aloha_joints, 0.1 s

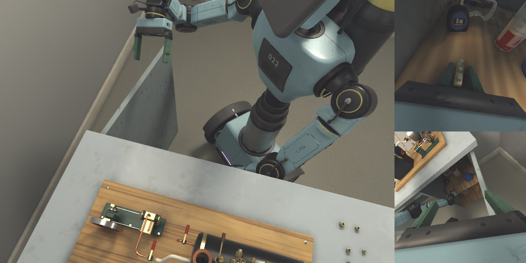R joints 31 44 4 127 -97 93 19, 421 -241 983, 50 62 -61, 55 -77 -33, 110. L joints 37 6 -76 43 -15 -74 -63, 527 221 507, 57 62 -54, 73 -69 -2, 32. Torso joints 154. Camera 618 383 1666, -25 -40 -88, -87 50 2
[0.644, 0.103, -1.328, 0.749, -0.268, -1.284, -1.091, 0.29, 0.545, 0.771, 0.071, 2.221, -1.701, 1.616, 0.333, 1.00, 0.154]

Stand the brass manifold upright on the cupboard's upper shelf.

[0.644, 0.103, -1.328, 0.748, -0.268, -1.284, -1.091, 0.37, 0.545, 0.771, 0.071, 2.221, -1.701, 1.616, 0.333, 1.00, 0.154]
